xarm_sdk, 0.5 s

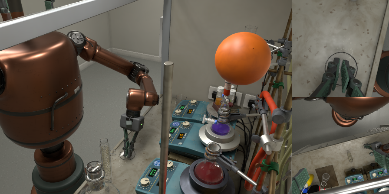R 301 -186 1570, 0 0 -100, 0 100 0, 138. L 470 30 926, 1 -34 -94, -100 -4 0, 7. Camera 926 -699 1755, -38 76 -52, 89 45 0
right.set_servo_cartesian([300.6, -186.2, 1569.8, 180.0, 0.0, 180.0])
right.set_gripper_position(850)
left.set_servo_cartesian([469.6, 30.3, 926.5, 180.0, -19.9, -87.5])
left.set_gripper_position(41)

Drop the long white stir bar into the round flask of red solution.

left.set_servo_cartesian([481.7, 18.9, 987.0, 180.3, -20.5, -87.1])
left.set_gripper_position(2)
